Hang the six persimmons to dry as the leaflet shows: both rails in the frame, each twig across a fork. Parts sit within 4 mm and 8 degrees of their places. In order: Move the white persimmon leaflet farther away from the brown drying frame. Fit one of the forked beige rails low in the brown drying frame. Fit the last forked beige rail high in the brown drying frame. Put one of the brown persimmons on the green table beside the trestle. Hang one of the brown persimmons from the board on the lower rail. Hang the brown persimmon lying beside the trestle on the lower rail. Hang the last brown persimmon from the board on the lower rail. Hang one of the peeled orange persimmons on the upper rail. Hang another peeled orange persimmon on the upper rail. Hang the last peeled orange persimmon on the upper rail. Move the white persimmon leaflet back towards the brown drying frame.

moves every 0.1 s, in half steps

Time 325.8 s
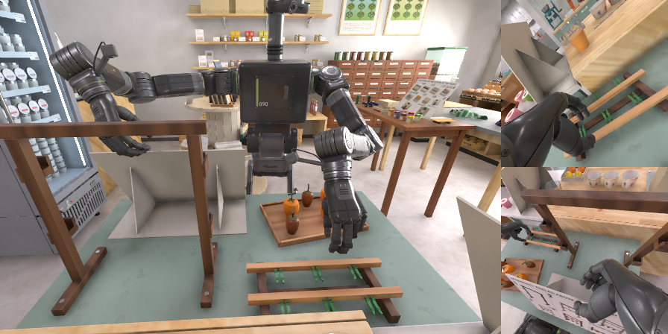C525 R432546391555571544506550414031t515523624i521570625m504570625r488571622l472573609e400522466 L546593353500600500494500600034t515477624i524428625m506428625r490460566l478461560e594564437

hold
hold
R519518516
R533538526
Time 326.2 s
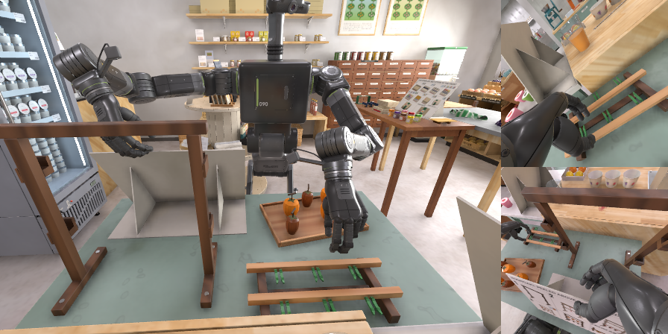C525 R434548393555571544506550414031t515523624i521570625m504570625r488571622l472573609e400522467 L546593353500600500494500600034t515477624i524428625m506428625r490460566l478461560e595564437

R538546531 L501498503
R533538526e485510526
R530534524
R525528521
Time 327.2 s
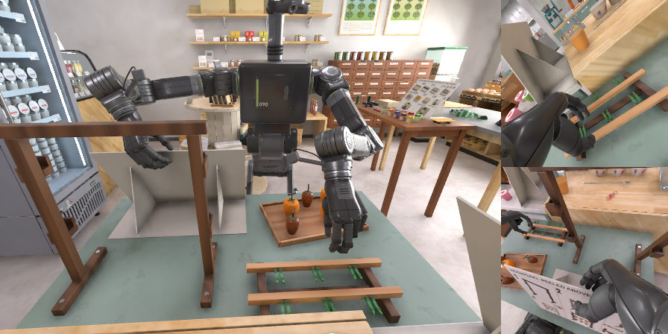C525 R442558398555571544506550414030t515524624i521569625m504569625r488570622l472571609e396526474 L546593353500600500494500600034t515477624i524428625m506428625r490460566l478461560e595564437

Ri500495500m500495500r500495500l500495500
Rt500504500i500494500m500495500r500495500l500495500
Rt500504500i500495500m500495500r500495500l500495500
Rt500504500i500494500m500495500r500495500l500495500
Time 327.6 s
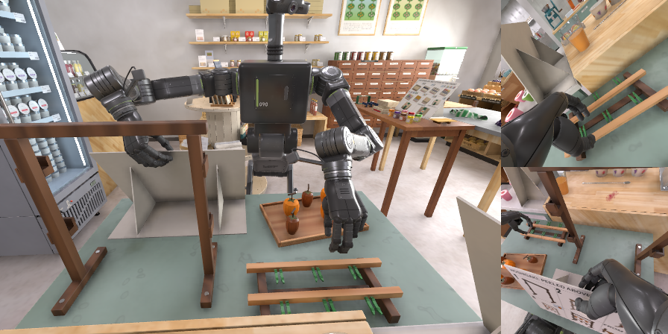C525 R442558398555571544506550413016t515530624i521561626m504562625r488563622l472564609e396526474 L546593353500600500494500600034t515477624i524428625m506428625r490460566l478461560e595564437

Rt500504500i500494500m500495500r500494500l500495500
Rt500504500i500494500m500495500r500494500l500494500
Rt500504500i500494500m500495500r500494500l501494500
Rt500504500i500494500m500494500r500494500l501494500
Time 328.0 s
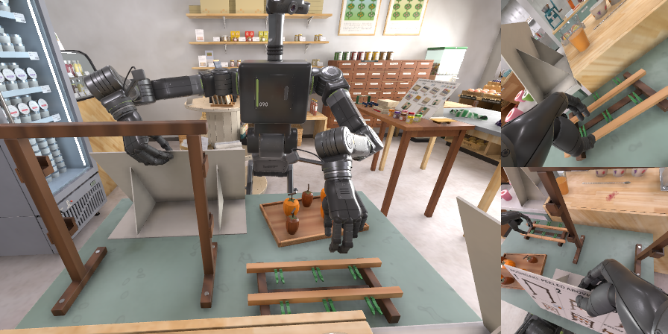C525 R442558398555571544506550413005t515535624i521555626m504556626r488556622l472557609e396526474 L546593353500600500494500600034t515477624i524428625m506428625r490460566l478461560e595564437

Rt500505500i500499499m500495500r500495500
Rt500505500i500500499l500497500
Rt500507498i500494498m500498499r500497499l500495500
Rt502522491i499485495m500494496r501496498
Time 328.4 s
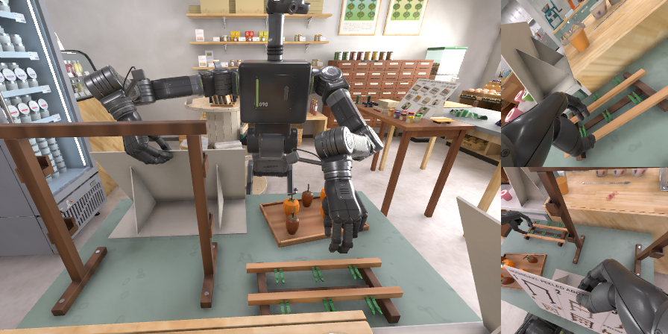C525 R442558398555571544506550413000t515538625i521553626m504553626r487552623l472552610e396526474 L546593353500600500494500600034t515477624i524428625m506428625r490460566l478461560e595564437

Rt505534481i498478490m501489493r501493497
Rt505538478i497478489m501489493l501497499
R502488501505496499500t505538478i497477489m501489494
R503472499514488496500r501494497
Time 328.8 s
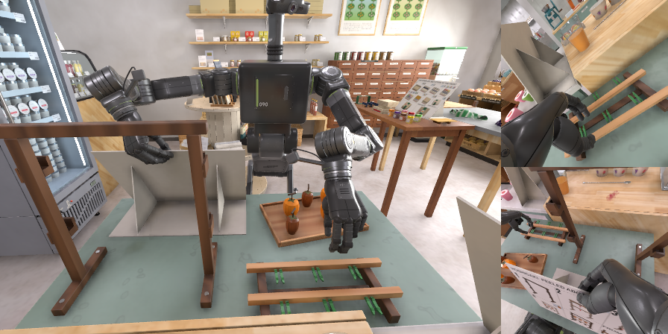C525 R442558399555570546507551414000t515539624i521551626m504551625r487551622l472550609e396526473 L546593353500600500494500600034t515477624i524428625m506428625r490460566l478461560e595564437

R490464510517490494500i497476488
R466464531515506495500
R441472554509526496500
R428476569505538499500
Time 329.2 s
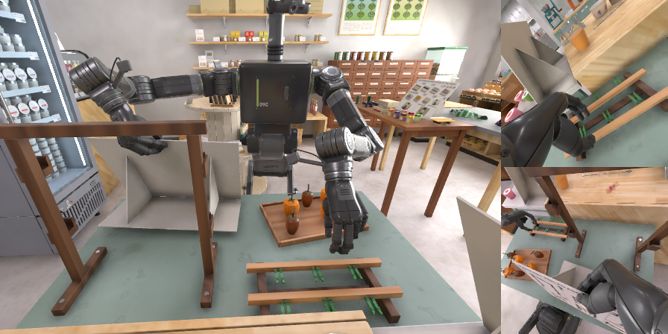C525 R436552403559563550506558419000t515538624i522550626m504551625r487550621l473548609e395524476 L546593353500600500494500600034t515477624i524428625m506428625r490460566l478461560e595564437

R426482572503542499500
R427482571500544500500
R429482567500544500500
R428484565502544501500
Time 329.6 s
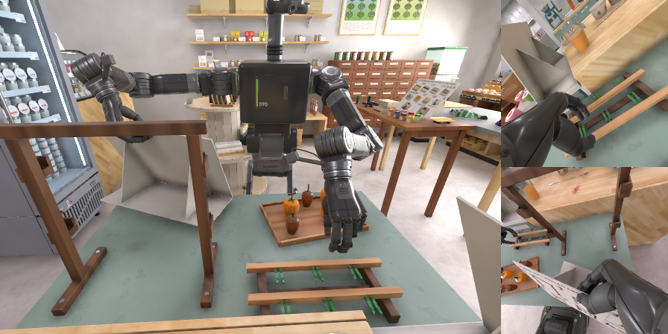C525 R421549417572563530482558421000t515538624i522550626m504551625r487550621l473548609e387522499 L546593354500600500494500600034t515477624i524428625m506428625r490460566l478461560e595564437

R424482563503546499500
R423482557503546499500
R425482549502548501500
R428484541502548501500m501491495r501496498l499500500
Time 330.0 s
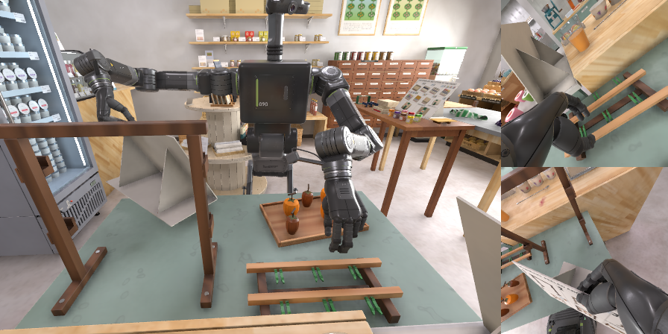C525 R405546427578563505457559431000t515538624i522550626m504551625r487550621l473548609e386519518 L546593353500600500494500600034t515477624i524428625m506428625r490460566l478461560e595564437

R431484532500548500500
R432484521500548500500
R435484513500548500500
R435486508500548500500
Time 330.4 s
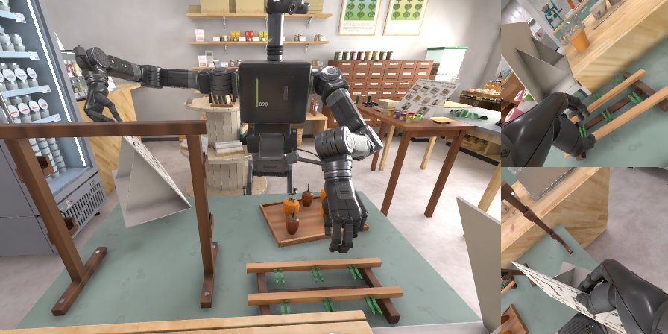C525 R391543430575563479437559450000t515538624i522550626m505551625r487550621l472548609e388516529 L546593353500600500494500600034t515477624i524428625m506428625r490460566l478461560e595564437

R437486505501548498500e503502518
R438486503501550498500
R444486500500546500500
R452490502502540501500
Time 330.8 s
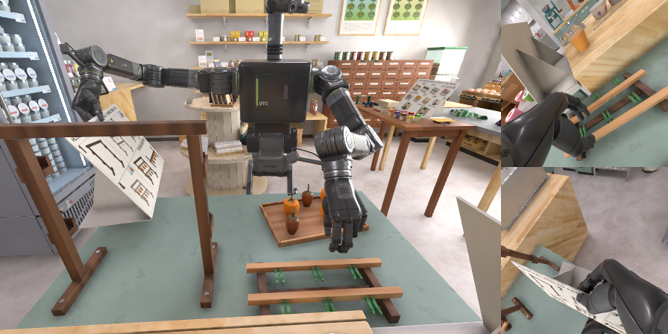C525 R377542430564563455424559473000t515538624i522550626m505551625r487550621l472548609e388516532 L546593353500600500494500600034t515477624i524428625m506428625r490460566l478461560e594564437

R467488502502528501500
Rt506538478i497476488m499491496l501500500
hold
hold
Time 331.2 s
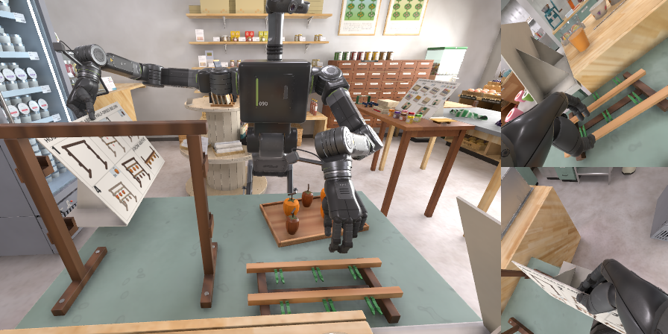C525 R372541429558563448421559484000t515538624i521550626m503551625r487550621l473549609e388516532 L546593353500600500494500600034t515477624i524428625m506428625r490460566l478461560e595564437

R503496502498500499500
hold
hold
hold
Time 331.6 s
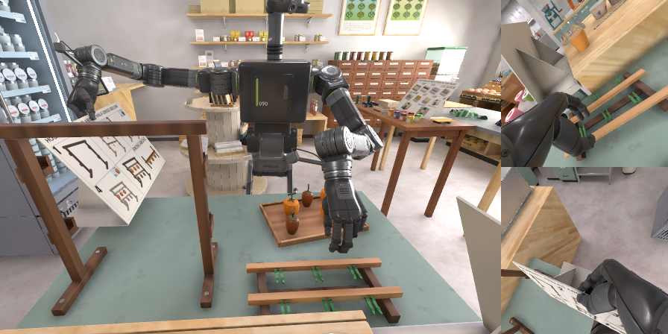C525 R373541429558563448421559483000t515538624i520550625m502551625r487550621l473549609e388516532 L546593353500600500494500600034t515477624i524428625m506428625r490460566l478461560e595564437

hold
hold
R503496502
Rt506539478r501497499l500499500
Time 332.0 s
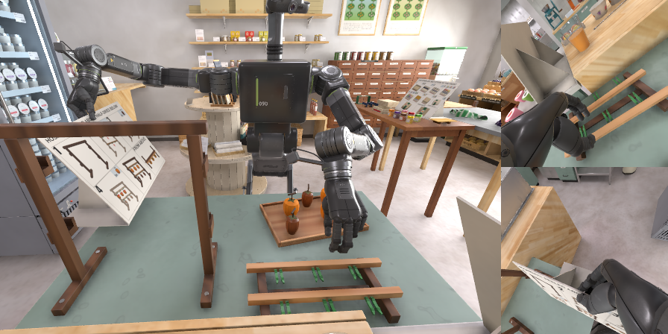C525 R373541429558563448421559483000t515538624i520550625m502551625r487550621l473549609e388516532 L546593353500600500494500600034t515477624i524428625m506428625r490460566l478461560e595564437

hold
hold
R501516503499502497500
R501536503498502496500
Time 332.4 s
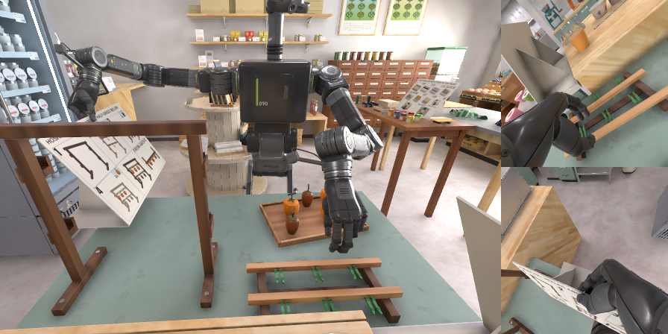C525 R373543429558562447421559484000t515538624i520550626m502551625r488550622l473548609e388515533 L546593353500600500494500600034t515477624i524428625m506428625r490460566l478461560e595564437

R499550502498502496500
R499550502496502495500
R499548502496504495500
R500544504498504496500
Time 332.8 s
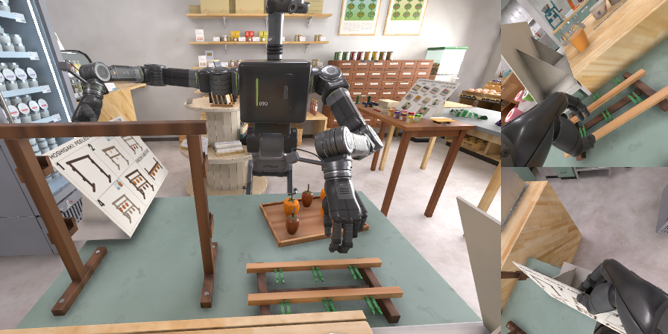C525 R372554429558559445422561483000t515538624i520550626m502551625r488550622l473548609e389515535 L546593353500600500494500600034t515477624i524428625m506428625r490460566l478461560e595564437

R501534503
R502524501
R502510501
hold
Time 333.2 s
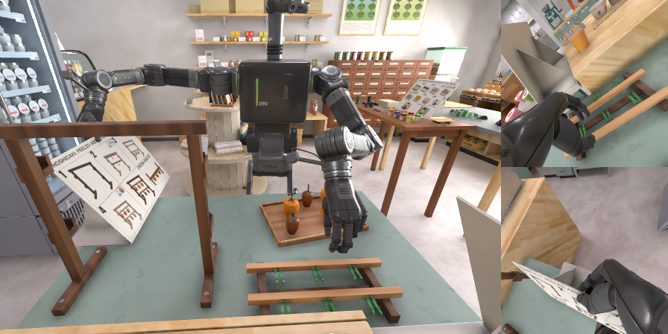C525 R372558429558559444423561484000t515538624i520550625m502551625r488550622l473548609e389515536 L546593353500600500494500600034t515477624i524428625m506428625r490460566l478461560e595564437

hold
R503498502497502501500t505531485i499481491m502494497r500498499 L504522500
Rt501511496i500494497m501498499r500499500 L504546500
Rt500499500i500501500m500501500r500501500l500501500 L504560500502502501500
Rt500499500i500501500m499501500r500502500l500502500 L501552498
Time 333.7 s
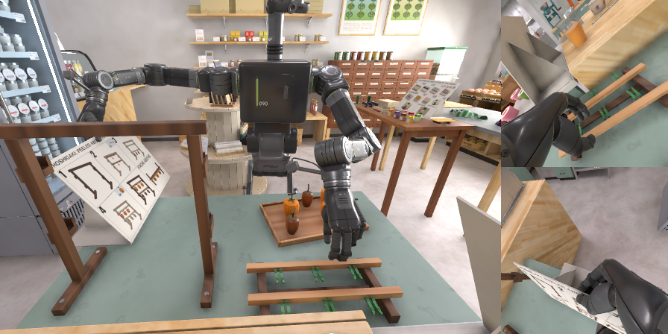C525 R372558429558559443422560484000t515537625i521551626m503551625r488551622l473548609e390514536 L547600353500600500494500600034t515477624i524428625m506428625r490460566l478461560e594566439

R502496501t500499500i500502501m499502500r500502500l500503500 L502548501
R498492503503498499500t500499500i500502500m499503500r500503500l500503500 L502540501e500510504
R485480517t500495500i500507500m500507500r500507500l498507500 L502536501
R470464531t500489500i500512500m500509500r500508500l499516501 L503530499
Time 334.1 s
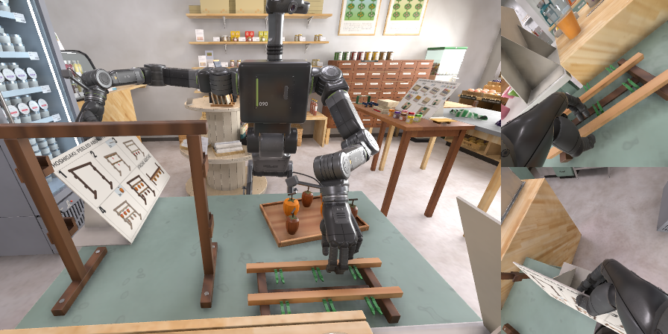C525 R371557430558559444423561484006t515534625i520554627m502555625r488555622l473552609e390515536 L547609353500600500495500600034t515477624i524428625m506428625r490460566l478461560e594569440

R464452542t500486500i500516500m501515501r500512500l499517500 L501520503
R476444542500500496500t500484500i500517499m501514500r500513500l500519500
R518440524504496489500i500513499m501515500r500516500 L502498501
R562438504507494483500t501495499l501510500e499504497
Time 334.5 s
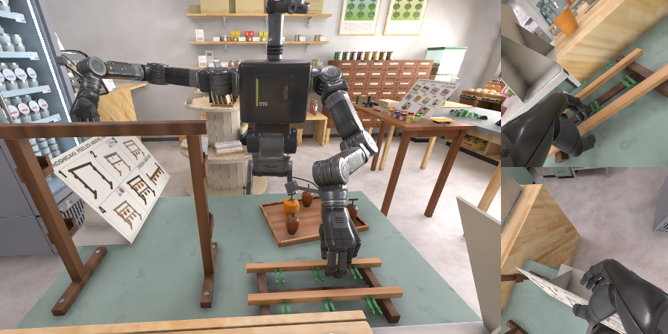C525 R367547438560558445425564484041t514517625i520573626m503572625r488571622l472575610e391514540 L547612353500600500495500600034t515477624i524428625m506428625r490460566l478461560e594570441

R596446486508490479500t501500500m501505500r500507500e495506485
R608458482509490477500e493504480
R612472479510490476500e492502477
R617482478511490474500e492504474
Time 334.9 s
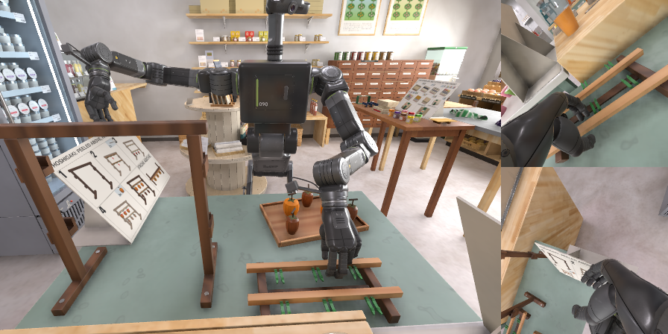C525 R387538435572551452436575484046t515517625i521577625m504577625r488578622l473580610e390515536 L547612353500600500495500600034t515477624i524428625m506428625r490460566l478461560e594570441

R617486478509490473500e491508472
R619492479510490476500
R616496479510490476500
R616500479510490476500
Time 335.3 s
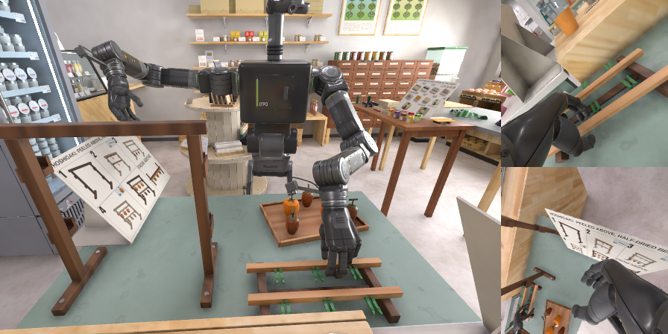C525 R411536431583540461451586486046t515517625i521577625m504577625r488578622l473580610e388516530 L547612353500600500495500600034t515477624i524428625m506428625r490460566l478461560e594570441

R616502479508490475500
R619508479508490475500
R616518479511490474500
R613526480510490476500
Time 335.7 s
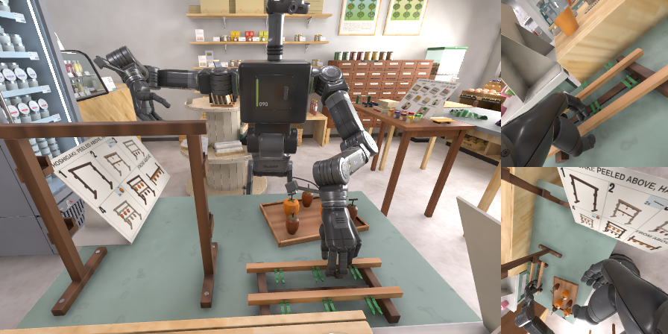C525 R435538427591527469468594489046t515517625i521577625m504577625r488578622l473580610e386517521 L547612353500600500495500600034t515477624i524428625m506428625r490460566l478461560e594570441

R611536481510492476500
R608546482509492477500
R603556481509492477500
R598564483508492479500
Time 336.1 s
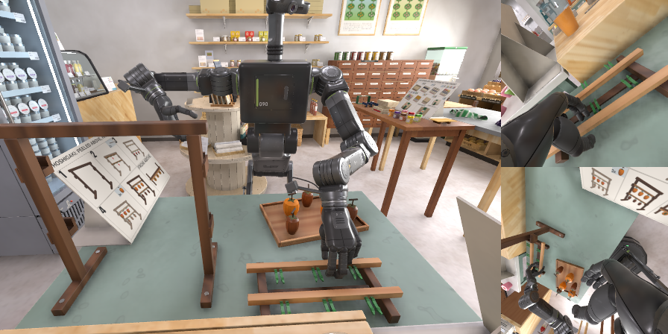C525 R457546423596514476485599494046t515517625i521577625m504577625r488578622l473580610e386521510 L547612353500600500495500600034t515477624i524428625m506428625r490460566l478461560e594570441

R594576485507494481500
R586580487506494482500e507534444
R571576490505496487500e510530448
R553562492503496490500
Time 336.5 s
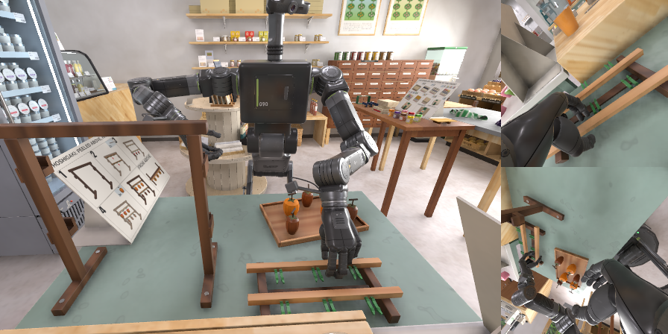C525 R474561421598502480498600499046t515517625i521577625m504577625r488578622l473580610e387528498 L547612353500600500495500600034t515477624i524428625m506428625r490460566l478461560e594570441

R530536496503498495500
R512514500
hold
hold
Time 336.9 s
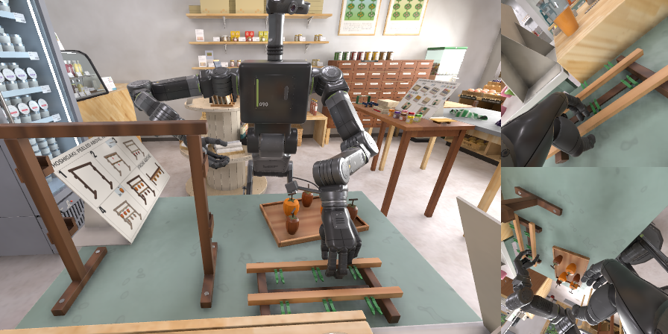C525 R478566420598500481500600500046t515517625i521577625m504577625r488578622l473580610e388530495 L547612353500600500495500600034t515477624i524428625m506428625r490460566l478461560e594570441

hold
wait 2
Rt500497500i501505501m500502500r500499500
Rt499488501i501513502m500509501r500486494l501493499
Rt500478500i502523500m501519501r501467476l503475491
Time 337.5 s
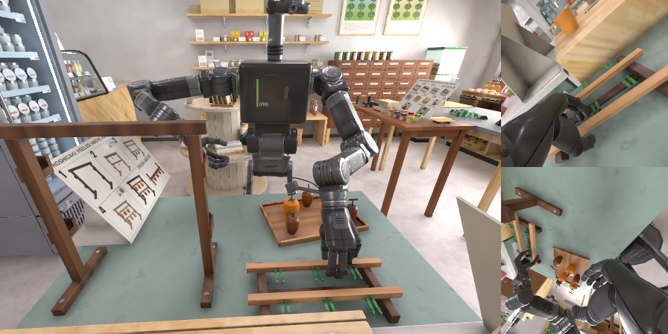C525 R477566420598500481500600500054t515513625i521583627m504580626r488573620l473578609e388530495 L547612353500600500495500600034t515477624i524428625m506428625r490460566l478461560e594570441

Rt500476498i502521498m502524500r502465457l506461471
Rt500483497i502515497m502519499r499479455l505469457
Rr501494473l502486464
Rr501500491l500499480
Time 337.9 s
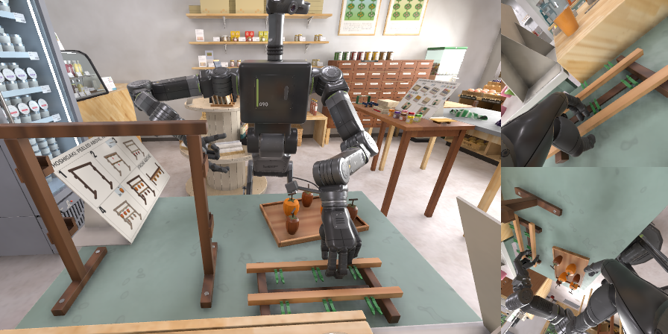C525 R477566420598500481500600500096t515489623i523605624m506605626r489539571l478538568e388530495 L547612353500600500495500600034t515477624i524428625m506428625r490460566l478461560e594570441

Rr501500498
Rr501500498l500501497 Lt500498500i500502500m500503500
Rl501500498 Lt500496500i500504500m500505500
Rr500501497 Lt500496500i500504500m500505500
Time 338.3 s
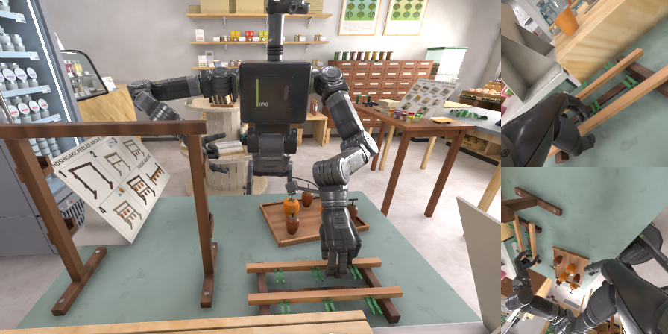C525 R477566420598500481500600500096t515488623i524606624m506606626r490539568l478539560e388530495 L547612353500600500495500600030t515476624i524430625m506431625r490460566l478461560e594570441

Lt500496500i500504500m500505500
Rr500501499 Lt500497500i500504500m500505500
Lt500497500i500504500m500505500
Lt500497500i500504500m500505500
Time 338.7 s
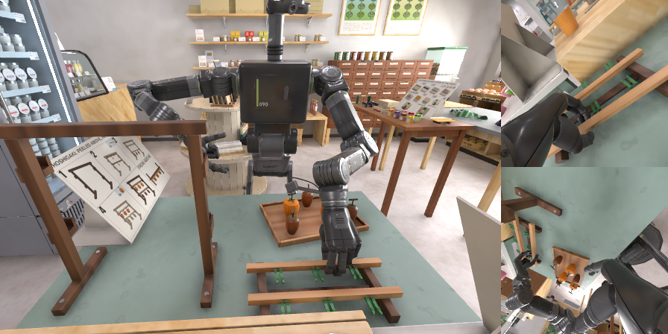C525 R477566420598500481500600500096t515488623i524606624m506606626r490540566l479539560e388530495 L547612353500600500495500600020t515472624i524435625m506437626r490460566l478461560e594570441

Lt500496500i500504500m500505500
Lt500496500i500504500m500506500
Lt500496500i500505500m500501499
Lt500501500i500505500m500500499
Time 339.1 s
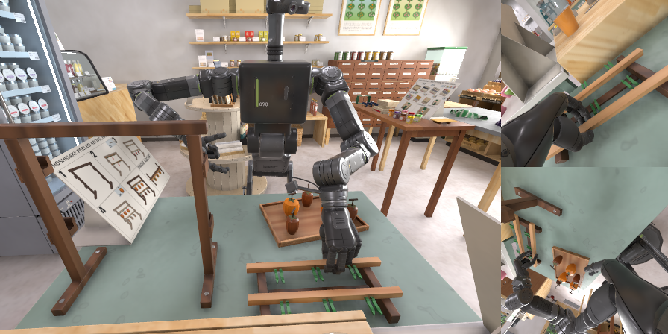C525 R477566420598500481500600500096t515488623i524606624m506606626r490540566l479539560e388530495 L547612353500600500495500600014t515469625i524440625m506441626r490460566l478461560e594570441

Li500503500
Lt501489497i499504498m500507498r500500499l501500499
Lt502477493i498507497m499511496r500500497l501500497
Lt503470489i498511495m499514494
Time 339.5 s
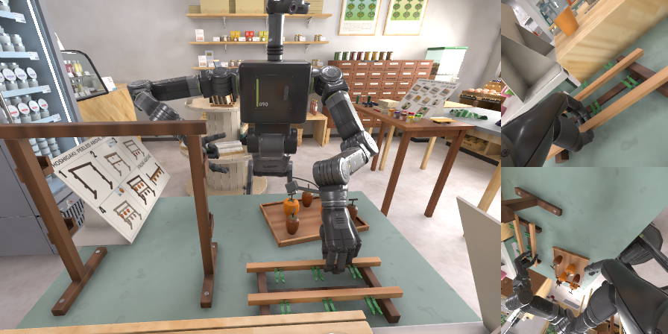C525 R477566420598500481500600500096t515488623i524606624m506606626r490540566l479539560e388530495 L547612353500600500495500600011t515468624i524442625m506442625r490460565l479461558e594570441

Lt503473489r500500497l501500497
L502484501i498512495r500500497l501500497
L502458501m499514493r500500497
L500432504500502500500r500500497l500500498
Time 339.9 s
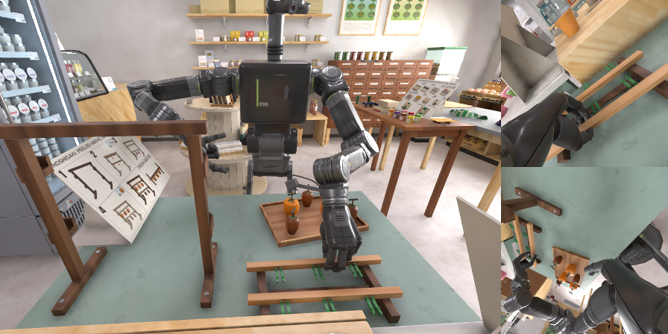C525 R477566420598500481500600500096t515488623i524606624m506606626r490540566l479539560e388530495 L547609353500600500495500600010t515467624i524441625m506442625r490460561l479461555e594569440

L498420511500508500500r500500497l500500498
L493426524500518500500
L488436537500528500500t502474490r500499498l500499498
L484452548502536501500
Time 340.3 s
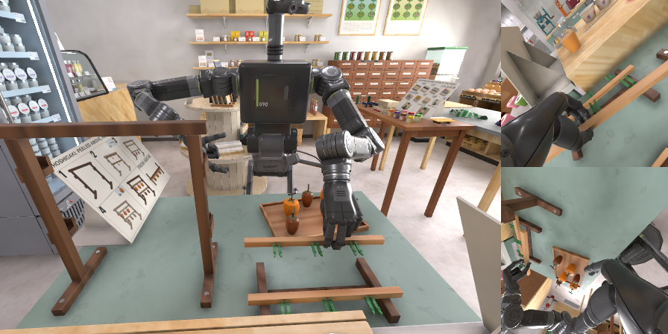C525 R477566420598500481500600500096t515488623i524606624m506606626r490540566l479539560e388530495 L545594357500600500506500600010t515467624i524441625m505442625r490460558l479460553e598566439

L483460550502540501500
L482462552503540502500r500499499l500499499e530490504
L482462552503540502500
L480464551502540501500
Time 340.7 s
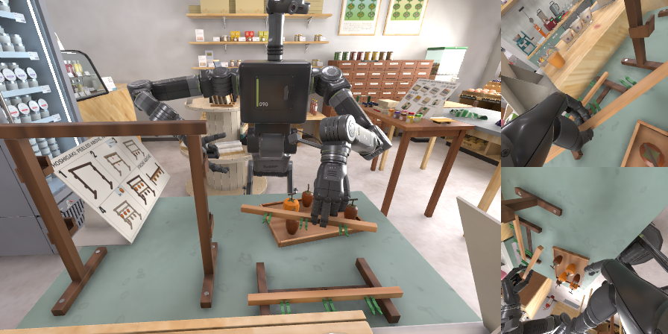C525 R477566420598500481500600500096t515488623i524606624m506606626r490540566l479539560e388530495 L541587367500600501533499594010t515467624i524442625m505442625r490459557l478459551e604565440

L479466548502540501500r499499499l500499500
L475468543502540501500
L474470541503540502500
L472472540503540502500r500498499
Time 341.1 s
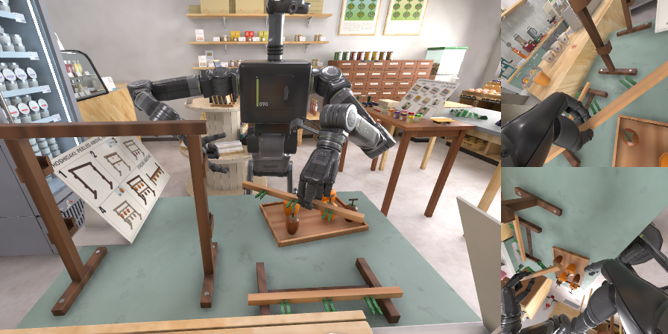C525 R477566420598500481500600500096t515488623i524606624m506606626r490540566l479539560e388530495 L536581376500600502558498581010t515467624i524442625m505442625r490458556l478458551e606563440

L469474538501540503500
L467478534501540503500
L465480533502540501500
L464480530502540501500
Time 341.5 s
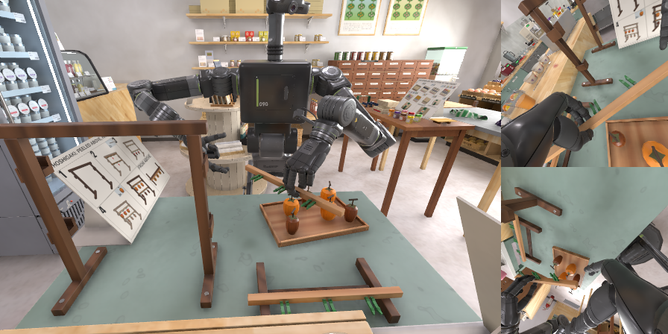C525 R477566420598500481500600500096t515488623i524606624m506606626r490540566l479539560e388530495 L529577383500600503579498562010t515467624i524442625m505442625r490457556l478458551e604561438

L462482529502538501500
L463484527503538502500
L462482529502540504500
L462482529501540503500
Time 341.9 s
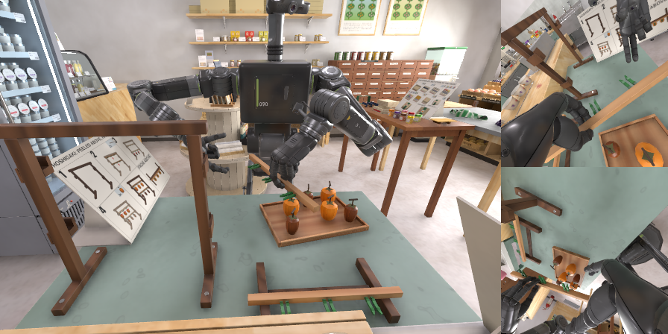C525 R477566420598500481500600500096t515488623i524606624m506606626r490540566l479539560e388530495 L521573388500600505592498538010t515467624i524442625m505442625r490457556l478458551e599559435

L461482528502540501500t501474490m500514493
L461482528502540501500
L462482529502540501500
L462482529501540503500
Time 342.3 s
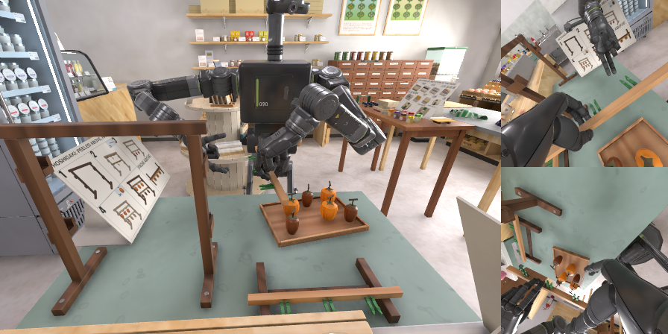C525 R477566420598500481500600500096t515488623i524606624m506606626r490540566l479539560e388530495 L512570394501600505599498511010t515467624i524442625m504442625r490457556l478458551e592556432

L463482527501538503500
L462484529502538501500
L462482529502540501500
L463484527502536501500e459474488
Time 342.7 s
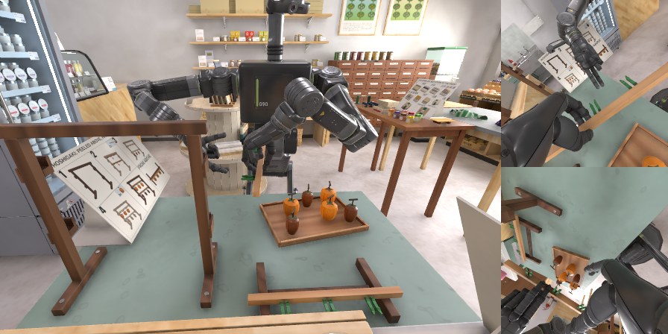C525 R477566420598500481500600500096t515488623i524606624m506606626r490540566l479539560e388530495 L504567399502600506599499483010t515467624i524442625m504442625r490457556l478458551e583553429

L471484522502532501500e473466487
L482490515500522500500e487470490
L493492508
Lm501515492
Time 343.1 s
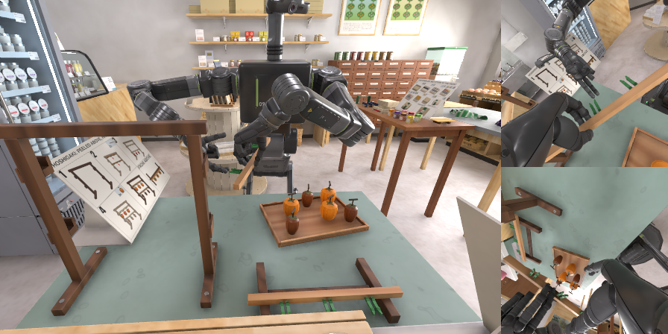C525 R477566420598500481500600500096t515488623i524606624m506606626r490540566l479539560e388530495 L499566402503600506594500467010t515467624i524442625m504442625r490457556l478458551e579547427

hold
hold
Rt500511501i500495501m500495499 Lm498514493
Rt500516501i500489501m500489499
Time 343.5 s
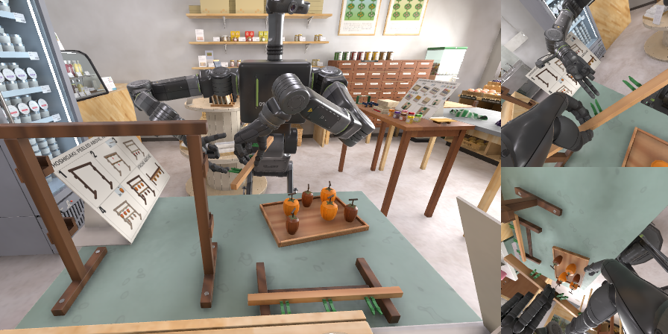C525 R477566420598500481500600500096t515490623i524604625m506605625r490540566l479539560e388530495 L500565402502600506595500467010t515468624i524442625m507442625r490457556l478458551e579547427

Rt500515501i500488501m500488500
Rt500513500i500488500m500487500
Rt500514500i500489500m500487500
Rt500506500i500489500m500488500
